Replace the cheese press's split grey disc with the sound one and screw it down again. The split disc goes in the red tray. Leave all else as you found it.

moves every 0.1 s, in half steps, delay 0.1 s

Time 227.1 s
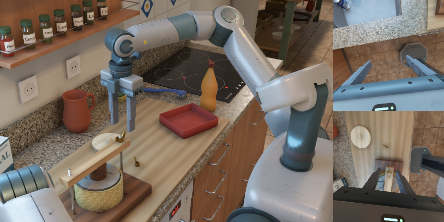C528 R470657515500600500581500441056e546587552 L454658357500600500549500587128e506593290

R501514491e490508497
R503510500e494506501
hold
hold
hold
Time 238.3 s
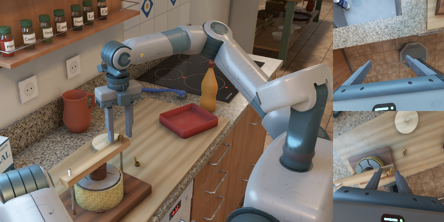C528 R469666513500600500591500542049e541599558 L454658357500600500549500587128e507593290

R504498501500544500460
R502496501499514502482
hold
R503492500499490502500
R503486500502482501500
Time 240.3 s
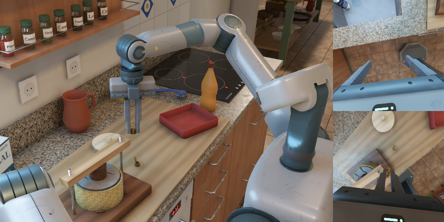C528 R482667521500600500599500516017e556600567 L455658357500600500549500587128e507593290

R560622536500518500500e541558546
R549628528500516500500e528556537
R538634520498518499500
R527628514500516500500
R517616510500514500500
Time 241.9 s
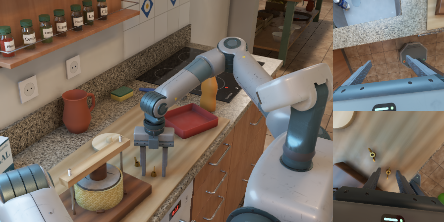C528 R495711528500600500600500498057e560619577 L454658357500600500549500587128e506593290

R503466500499502502509
R501438498499506502500
R500414497500510500500e513454489
R495390494500514500500e508440481
R488376489500518500500e503434475
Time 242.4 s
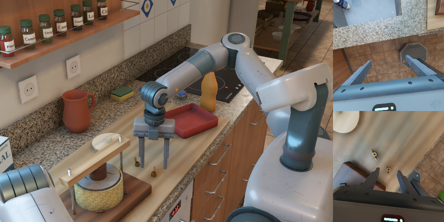C528 R494698528500600500600500493066e562613576 L454658357500600500549500587128e507593290

R482372480500522500500e495432469
R474372474500522500500e484434464
R466376466500522500500e473434456
R459380458498522499500e463434449
R450388450498522499500
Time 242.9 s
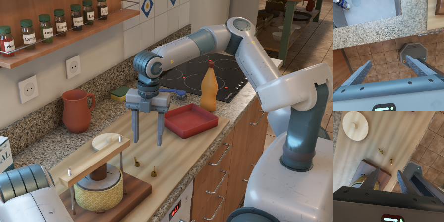C528 R488672522500600500597500477066e559598568 L454658357500600500549500587128e506593290

R440396443500522500500
R432408437500522500500
R425420429500522500500
R417436424500524500500e421462411
R413454418502524501500e415470405
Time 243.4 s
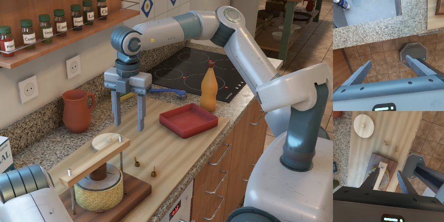C528 R472652508501600500592499461066e545587552 L454658357500600500549500587128e506593290

R410482416500522503500e413484406
R415514420500522503500
R430552436499520502500
R453576456499520502500
R476574478499514502500
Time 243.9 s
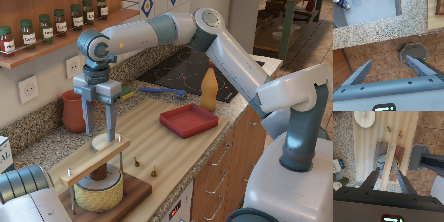C528 R455657493501600500584499446066e529588536 L454658357500600500549500587128e506593290

R493558490
R501532498
hold
hold
R503498500
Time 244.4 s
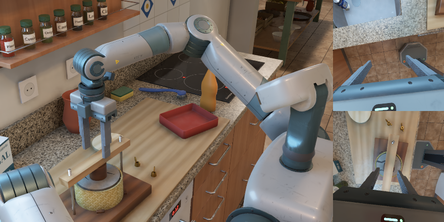C528 R454664491500600500583500444066e526591537 L454658357500600500549500587128e507593290

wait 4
R504496501
hold
hold
R504498501
hold
hold
R504506501
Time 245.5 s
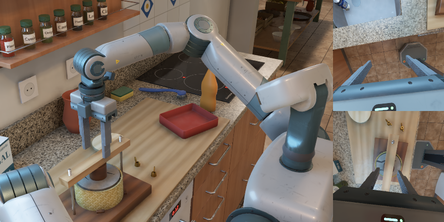C528 R454664491500600500583500444066e526591537 L454658357500600500549500587128e507593290

R506516502
R506530502
R503540502e492512501
R503538502e490512500
R503530500e491510499
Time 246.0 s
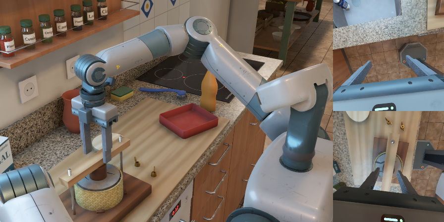C528 R454670491500600500583500444066e526592538 L454658357500600500549500587128e507593290

R503516500e493510500
Re494508498
hold
R504498501500500500460
R504498501500500500460
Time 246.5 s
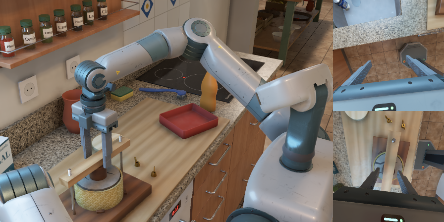C528 R454673491500600500583500444053e525594538 L454658357500600500549500587128e507593290

R504498501500502500460
R504498501500500500490
R504496501500500500490
R504484501500500500490
R502466501
R502442501
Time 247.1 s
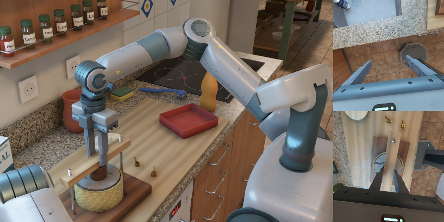C528 R455672491500600500583500444035e526593538 L454658357500600500549500587128e507593290

R502428501
R496428509
R482442522
R460482543
R440524560
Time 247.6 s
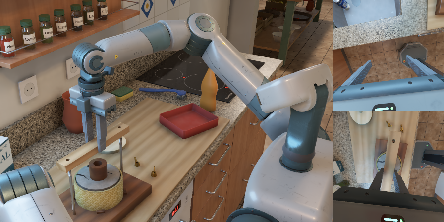C528 R452659493500600500583500443035e526590535 L454658357500600500549500587128e507593290

R430562570e458556497
R429582572
R431594569
R436600565
R439606562
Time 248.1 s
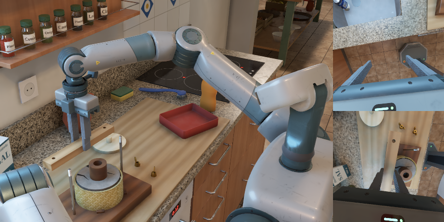C528 R437673507501600499582499443035e517604535 L454658357500600500549500587128e507593290

R443610560
R446616555
R454618548
R464610536
R478596524
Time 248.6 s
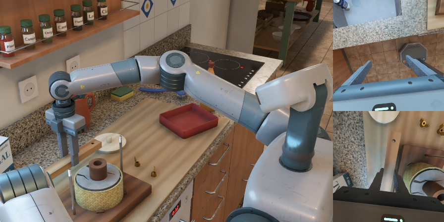C528 R425698519501600499582499443035e508623533 L454658357500600500549500587128e507593290

R491572513
R499550504
R502528501
R503512500502500501530
hold
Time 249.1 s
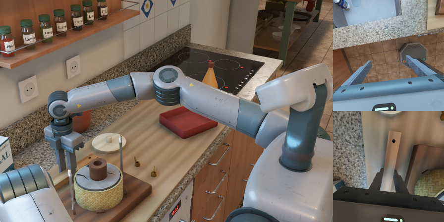C528 R423711521500600500583500444035e507630533 L454658357500600500549500587128e507593290

hold
hold
hold
hold
R504482501
R504462501499500502515e501480496
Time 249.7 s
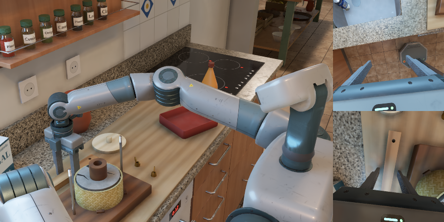C528 R423711521500600501583500444065e507630533 L454658357500600500549500587128e507593290

R506428499e505460493
R511402495e504446491
R519380487
R530372475
R545374461
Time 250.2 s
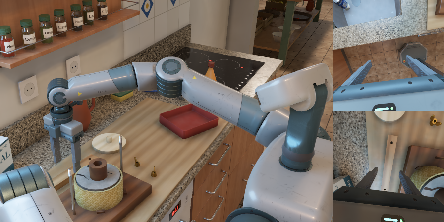C528 R424694520499600500583501444080e510617533 L454658357500600500549500587128e507593290

R559384449
R571398435
R582412426e544422507
R592432416e544428507
R596448414e543436506
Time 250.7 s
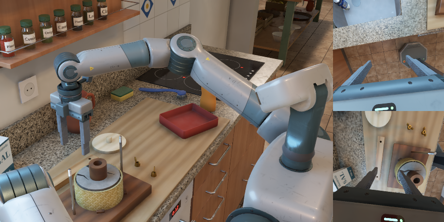C528 R438672507499600501583501444080e520599536 L454658357500600500549500587128e507593290

R592470416e537450504
R581488428
R556510449
R531522473
R511520491
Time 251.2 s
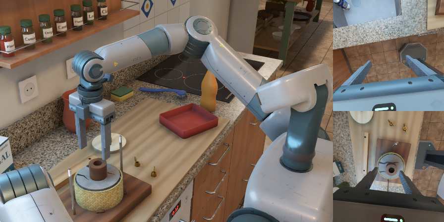C528 R454667492499600501583501444080e526592537 L454658357500600500549500587128e507593290

R506512499
hold
hold
hold
hold
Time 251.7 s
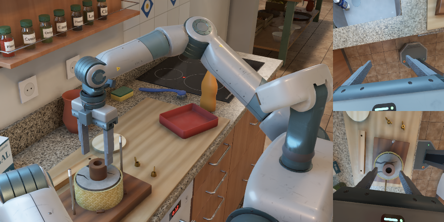C528 R454670491500600500583500443080e526592537 L454658357500600500549500587128e507593290

R503510500
R503524500
R504546501
R504556501
R504556501
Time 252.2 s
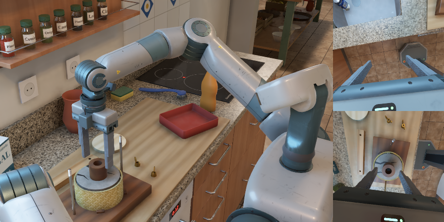C528 R454675491500600500583500444080e525595538 L454658357500600500549500587128e507593290

R503544500
R503526500500500500500
hold
hold
hold
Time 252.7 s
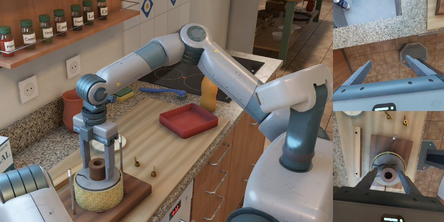C528 R454682491500600500583500443080e523598539 L454658357500600500549500587128e507593290

R504498501500500500460
R503498502500500500460
R503498502500500500460
R503498500500500500460
R503498500500500500490
R503498500500500500490
R502490501500500500490
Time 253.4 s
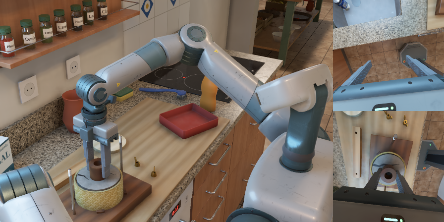C528 R455682491500600500583500443051e523598539 L454658357500600500549500587128e507593290

R503476502
R503452502e509476491
R505426503
R507400510
R515384520
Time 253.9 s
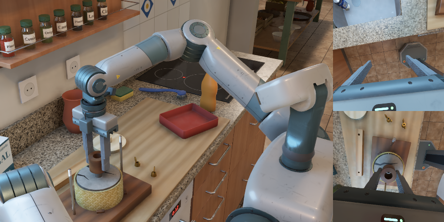C528 R455672492500600500583500444051e526593538 L454658357500600500549500587128e507593290

R526386546
R539402572
R551434598e566480552
R559468613e573494567
R563502619e573510574
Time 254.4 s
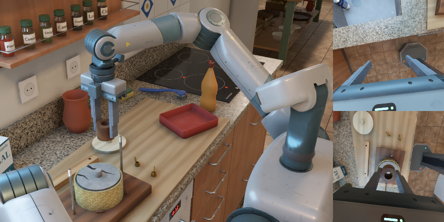C528 R462654507500600500582500443051e538587546 L454658357500600500549500587128e506593290

R561526617e570526577
R559544613e567536575
R557556609e565542571
R557568607e563546567
R554574603e561550563
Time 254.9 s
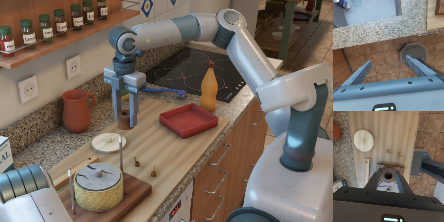C528 R474663531500600500583500444051e554594562 L454658357500600500549500587128e507593290

R552582599e559552559
R551586593
R548594588
R546598584
R540604578
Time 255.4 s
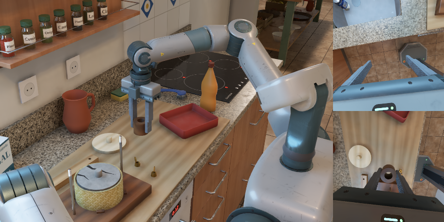C528 R484682551500600500583500444051e566606574 L454658357500600500549500587128e507593290

R537610568e534560534
R530610554e523554526
R522600538e510548520
R512580521e501540513
R507560507e493530507
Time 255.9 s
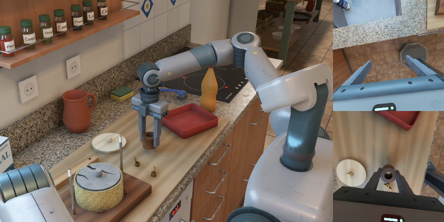C528 R490704562500600500583500444051e571617580 L454658357500600500549500587128e507593290

R503538502
R503518500
R501506498499500502529
hold
R503498500
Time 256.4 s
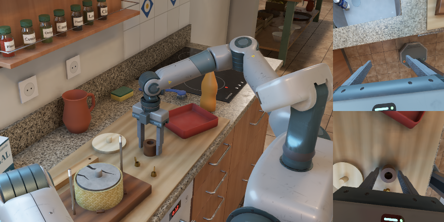C528 R490710562500600500583500444080e570620581 L454658357500600500549500587128e507593290

hold
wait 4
R501498498
hold
hold
R500484500
